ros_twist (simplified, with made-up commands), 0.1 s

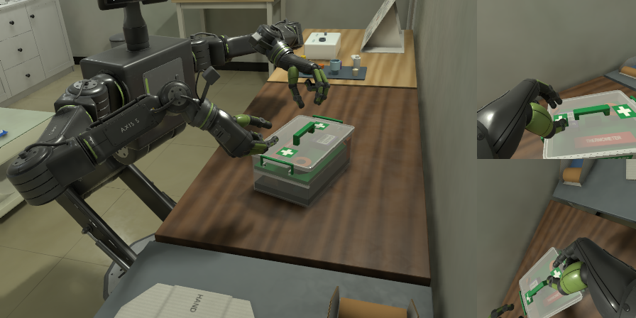R 492 -114 964, 33 90 -27, 66 -43 -62, 10, tips 15 29 125, 15 63 125, 6 44 75, -10 40 66, -21 39 59. L 487 104 955, 36 -41 -84, -93 -17 -32, 28, tips 15 -25 124, 24 -68 125, 6 -68 125, -10 -40 66, -22 -39 60. Base. Camera 928 -879 1396, -49 72 -49, 84 53 -6

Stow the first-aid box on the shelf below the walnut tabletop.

right_twist: {linear: {x: 0.000, y: 0.000, z: 0.000}, angular: {x: 0.00, y: 0.00, z: 0.00}}
right_gripper: {position: 0.010}
right_thumb: {thumb_x: 0.000, thumb_y: 0.000, thumb_z: 0.000}
right_index: {index_x: 0.000, index_y: 0.000, index_z: 0.000}
right_middle: {middle_x: 0.000, middle_y: 0.000, middle_z: 0.000}
right_ring: {ring_x: 0.000, ring_y: 0.000, ring_z: 0.000}
right_little: {little_x: 0.000, little_y: 0.000, little_z: 0.000}
left_twist: {linear: {x: -0.025, y: -0.135, z: -0.001}, angular: {x: 1.01, y: -0.68, z: 0.11}}
left_gripper: {position: 0.028}
left_thumb: {thumb_x: 0.000, thumb_y: 0.000, thumb_z: 0.000}
left_index: {index_x: 0.000, index_y: 0.000, index_z: 0.000}
left_middle: {middle_x: 0.000, middle_y: 0.000, middle_z: 0.000}
left_ring: {ring_x: 0.000, ring_y: 0.000, ring_z: 0.000}
left_little: {little_x: 0.000, little_y: 0.000, little_z: 0.000}
cmd_vel: {linear: {x: 0.000, y: 0.000}, angular: {z: 0.00}}
